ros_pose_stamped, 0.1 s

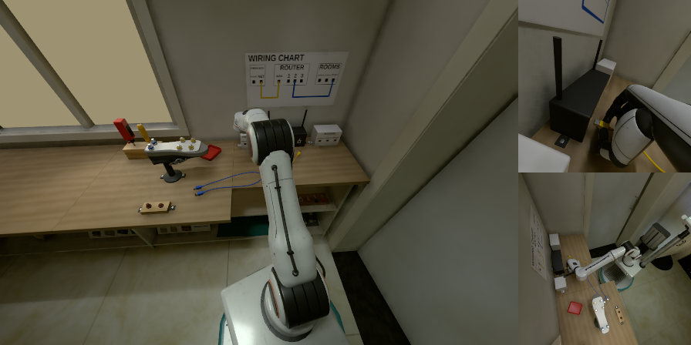R 724 -309 814, 24 -24 -94, -38 -92 13, 0, tips 25 51 153, 26 81 156, 9 63 89, -14 61 79, -31 59 72. Base. Camera 16 121 1424, 64 -30 -71, -42 -91 0
pose: {position: {x: 0.7242, y: -0.3087, z: 0.8141}, orientation: {x: 0.968, y: -0.181, z: 0.144, w: 0.096}}
gripper: {position: 0.0000}
thumb: {thumb_x: 0.0247, thumb_y: 0.0515, thumb_z: 0.1534}
index: {index_x: 0.0257, index_y: 0.0814, index_z: 0.1557}
middle: {middle_x: 0.0092, middle_y: 0.0635, middle_z: 0.0892}
ring: {ring_x: -0.0140, ring_y: 0.0608, ring_z: 0.0793}
little: {little_x: -0.0312, little_y: 0.0592, little_z: 0.0721}
base: {forward: 0.0000, left: 0.0000, turn_left: 0.000}

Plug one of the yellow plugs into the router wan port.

pose: {position: {x: 0.7241, y: -0.3087, z: 0.8135}, orientation: {x: 0.968, y: -0.182, z: 0.146, w: 0.096}}
thumb: {thumb_x: 0.0274, thumb_y: 0.0687, thumb_z: 0.1447}
index: {index_x: 0.0279, index_y: 0.0669, index_z: 0.1490}
middle: {middle_x: 0.0092, middle_y: 0.0635, middle_z: 0.0891}
ring: {ring_x: -0.0142, ring_y: 0.0612, ring_z: 0.0790}
little: {little_x: -0.0306, little_y: 0.0591, little_z: 0.0721}
base: {forward: -0.0003, left: -0.0001, turn_left: 0.000}
